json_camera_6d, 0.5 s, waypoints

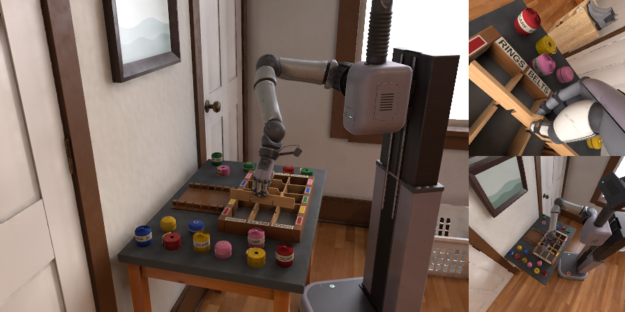R 96 121 1278, -1 86 51, -41 46 -79, 1, tips 12 31 105, 17 43 102, 4 47 106, -11 47 102. Base. Camera 679, -2 -93 -36
{"arm": {"position": [0.096, 0.121, 1.278], "rotation": [0.910, 0.219, -0.351, -0.414, 0.457, -0.788], "gripper": 0.001, "thumb": [0.012, 0.031, 0.105], "index": [0.017, 0.043, 0.102], "middle": [0.004, 0.047, 0.106], "ring": [-0.011, 0.047, 0.102]}, "base": [0.000, 0.000, 0.000]}

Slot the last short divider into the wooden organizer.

{"arm": {"position": [0.104, 0.130, 1.274], "rotation": [0.922, 0.205, -0.328, -0.387, 0.462, -0.798], "gripper": 0.000, "thumb": [0.015, 0.046, 0.100], "index": [0.017, 0.031, 0.096], "middle": [0.004, 0.046, 0.106], "ring": [-0.011, 0.047, 0.102]}, "base": [0.000, 0.000, 0.000]}
